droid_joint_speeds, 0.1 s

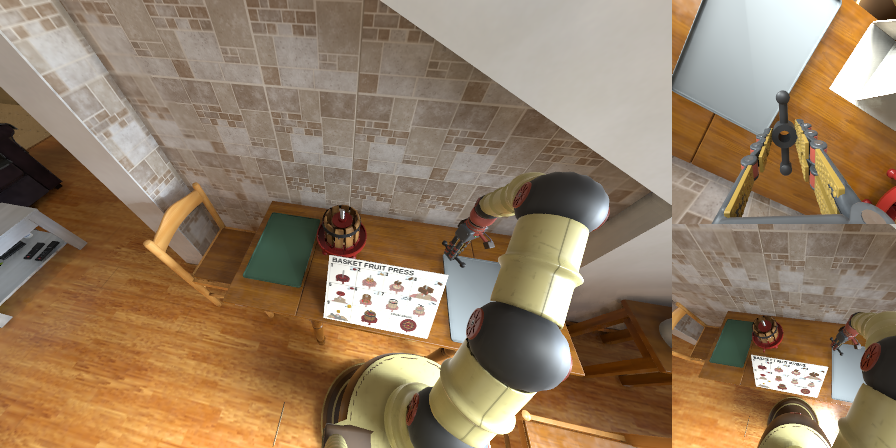R joints 24 32 25 83 1 42 -52, 602 -253 903, -3 2 -100, -46 89 4, 36. Torso joints 265. Base. Camera 55 194 1749, 61 6 -79, 9 -100 0

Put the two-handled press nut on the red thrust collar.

[-0.42, -0.24, 0.02, 0.18, 0.03, 0.06, -0.24, 0.80, 0.000, 0.000, 0.000, 0.00]
